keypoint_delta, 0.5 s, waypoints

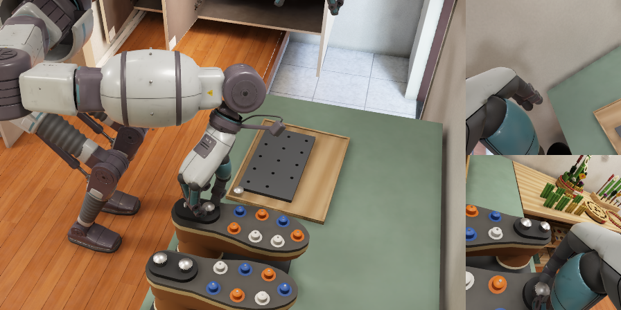R -52 857 758, 2 100 -1, -76 1 -66, 8, tips 19 38 153, 24 76 154, 9 56 78. L 188 707 1305, 0 100 0, -97 0 26, 119, tips 22 14 152, 30 -130 154, 6 -130 154. Base. Camera 1052, 0 69 73, 100 0 0

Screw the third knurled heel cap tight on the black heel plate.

R499499498495500498502500504t500500500i500501500m500500500 L499499499499500500499500500 B500500500
